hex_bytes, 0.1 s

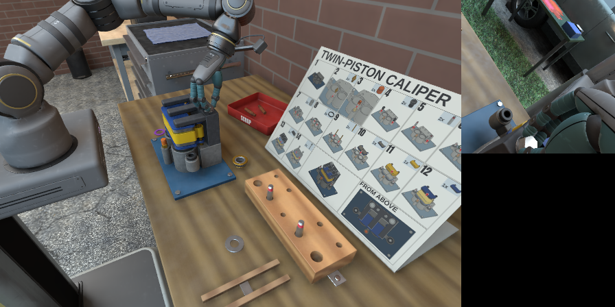R -58 279 541, 0 100 0, -77 0 -64, 9, tips 13 28 105, 20 49 105, 6 50 105. Base. Camera 457, -2 62 79, 100 3 0

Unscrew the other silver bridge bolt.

7FA7FC8007F97F6544FFF800800800800800800800800800800800800
